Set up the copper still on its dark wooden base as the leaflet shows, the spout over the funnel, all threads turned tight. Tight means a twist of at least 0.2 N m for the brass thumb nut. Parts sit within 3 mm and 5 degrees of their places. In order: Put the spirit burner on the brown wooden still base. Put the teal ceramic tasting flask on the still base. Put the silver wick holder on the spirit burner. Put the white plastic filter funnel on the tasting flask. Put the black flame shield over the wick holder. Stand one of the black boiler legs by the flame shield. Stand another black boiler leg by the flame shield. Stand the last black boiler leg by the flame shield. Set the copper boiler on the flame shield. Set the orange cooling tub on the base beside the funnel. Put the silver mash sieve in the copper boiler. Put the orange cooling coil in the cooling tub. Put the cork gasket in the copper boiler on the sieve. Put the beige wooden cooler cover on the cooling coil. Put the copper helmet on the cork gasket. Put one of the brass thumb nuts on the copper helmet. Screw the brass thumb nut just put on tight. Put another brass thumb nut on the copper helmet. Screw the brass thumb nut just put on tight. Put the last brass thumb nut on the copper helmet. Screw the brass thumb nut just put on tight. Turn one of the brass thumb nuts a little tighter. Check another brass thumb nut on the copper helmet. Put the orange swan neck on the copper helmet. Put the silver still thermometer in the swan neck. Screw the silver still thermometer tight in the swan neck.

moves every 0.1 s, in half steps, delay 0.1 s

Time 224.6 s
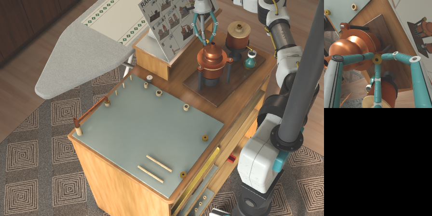C554 R532854594509594466539528588020t500482699i512508697m485508699e585769548

R501500492514654443500t500503499i497498500m503497499e482492499
R501500492513646445500t500499500i500501500m499500500
R499500492509606459500t500498500i501501500m499501500
R499500494506562477500t500498500m498500500
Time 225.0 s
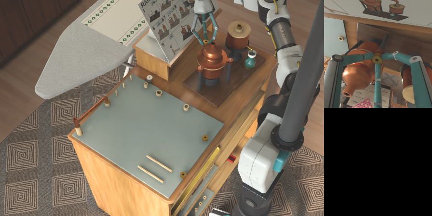C554 R532855593509593466595502532023t500481699i513510697m485509700e584767548

Rt500497500i501501500m498500500
Ri501501499m497501499
R501496494i502501499
hold
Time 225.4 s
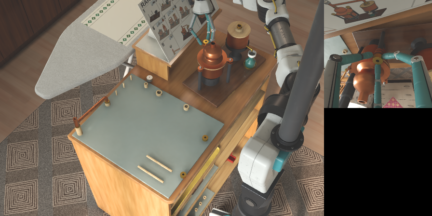C554 R532855593510593466599495514028t500478699i515511697m482510699e584767548

Rt500499500i501500501m498501500
R501496496500494502500i502500502m498502500
R501496496495456515500t500498500i503501502
R501496496490410533500t500498501i503501502
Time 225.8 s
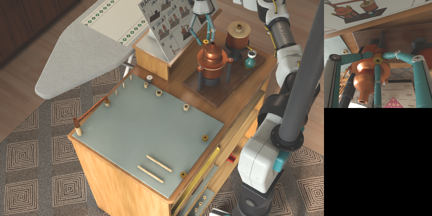C554 R532855593510593466599496516032t500477699i518511698m479512699e584767548

R501496496488374547500i503501501e492516501
R503498494485358552500
R503496494485352554500i501500500
R503496494485350556500e494510499
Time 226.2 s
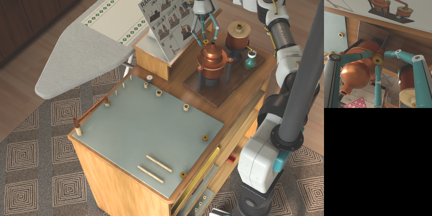C554 R532855593510593465568519571036t500475700i521512699m479512699e584769548

R501496496485348556500
R501498496485348556500
R501498496485348556500
R501498496485348556500
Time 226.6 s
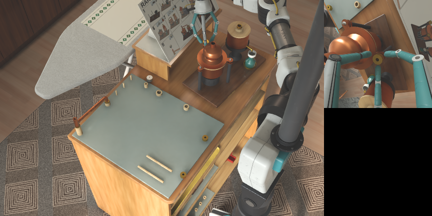C554 R532855593510593465488536593036t500475700i521512699m479512699e584771548

R501496496485348556500e490510498
R501496494485348556500
R501496496485348556500
R501496496485348556500
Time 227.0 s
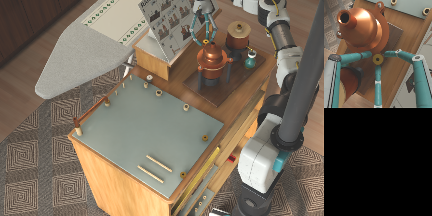C554 R532855593510593465417527549036t500475700i521512699m479512699e585772548

R501498496485348556500e490514498
R501498494485348556500
R501496494485348556500
R501494496485348556500e488506498
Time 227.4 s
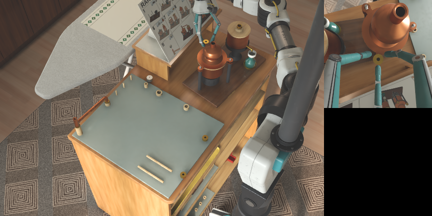C554 R532855593510593465405499469036t500475700i521512699m479512699e585774548

R501496496485348556500
R501498496485348556500t500503500i498499500m502499500
R501498494485346556500t500509500i493496500m507496500
R501498494487354555500t500501500i499499500m501499500
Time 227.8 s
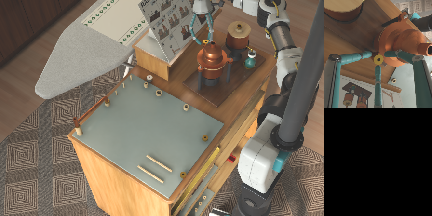C554 R532855593510593465461471412034t500477700i520512699m480512699e585775548

R501496496491396539500t500505498i493496498m507496498e496504499
R501496494495450519500t500509497i489493496m511494496
R501494496503520492500t500514496i484491495m515491495
R501496496509578471500t500508498i492495497m509495497
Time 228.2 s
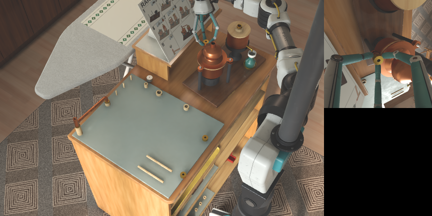C554 R532855593510593466516464408022t500482699i514508698m485508698e585775548

R501496494514618456500i492495497
R501496494514640450500i491495497e486494502
R501496494515648446500i490496497m507495498
R501494496515652444500t500508498i488496496m507494498
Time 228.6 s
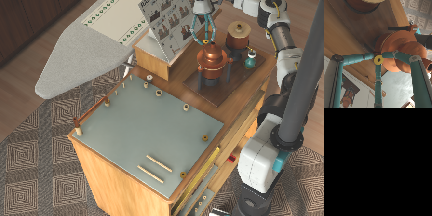C554 R532855593510593466454474415022t500482699i516507699m487509698e586774548

R501494494515652444500t500509498i486497496m507493498
R501496494515652444500t500507498i488498496m505493498e484496501
R501496496515652444500i487500496m505492498
R501496496515652444500m505491498
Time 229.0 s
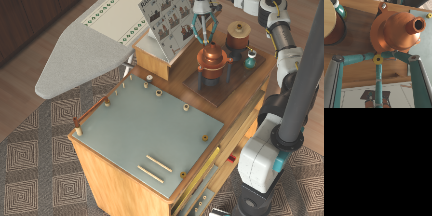C554 R532855593510593466403501476021t500483699i515506699m487510698e585773548

R501498496515652444500i488501496
R501498496515652444500e484492499
R503498496515652444500
R503498496516652442500
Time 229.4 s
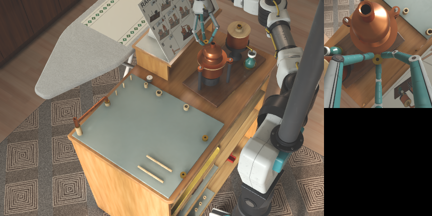C554 R532855593510593466421528554021t500482699i514507698m486510698e585772548

R503498496516654442500i490502498m506491498
R503498496515654444500t500508497i490501498m508490497e486492500
R505498497515654444500t500509497i489500498m510489496
R505498497515652444500t500510497i489497497m513489495
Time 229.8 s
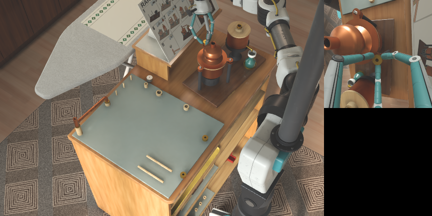C554 R531855593510593466496535594021t500483699i512508697m484509699e584770548

R505498497515652444500t500510497i488497497m514489494
R505498495515652444500t500507498i491497498m511492496e486492500
R505496493515652444500t500502500i497499500m504497499
R505496493515646446500t500499500i500501500m500500499
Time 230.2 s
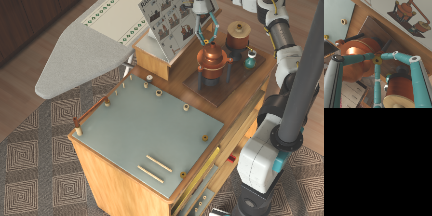C554 R532855593509593466574516566020t500484698i513508697m484508699e584768548

R503498492511608459500t500498500i500502500m499500499
Rt500497500i500503500m498501500
Rt500497500i500503500m497501500
R501498494501510496500t500497500i500503500
